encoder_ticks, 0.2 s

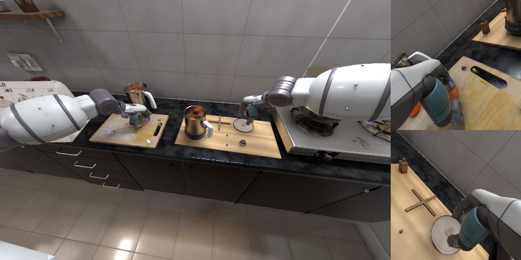R joints 130 47 -120 105 63 -41 53, 784 -164 75, 0 0 -100, 94 35 0, 46, tips 21 25 153, 34 91 154, 9 91 155. L joints 73 74 -58 109 64 -48 20, 695 404 16, 0 0 -100, -95 30 0, 14, tips 24 -33 133, 26 -80 135, 9 -54 88. Torso joints 442. Base. Head 10 47. Camera 213 14 547, 67 12 -73, 17 -99 0
3527,2581,687,3237,2769,1582,2649,46,21,25,153,34,91,154,9,91,155,2874,2888,1393,3283,2776,1502,2273,14,24,-33,133,26,-80,135,9,-54,88,442,0,0,2048,2161,2581

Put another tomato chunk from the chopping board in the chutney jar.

3527,2581,687,3237,2769,1582,2649,46,21,25,153,34,91,154,9,91,155,2876,2889,1395,3285,2778,1498,2273,11,24,-34,132,26,-78,134,9,-53,85,442,0,0,2048,2160,2581
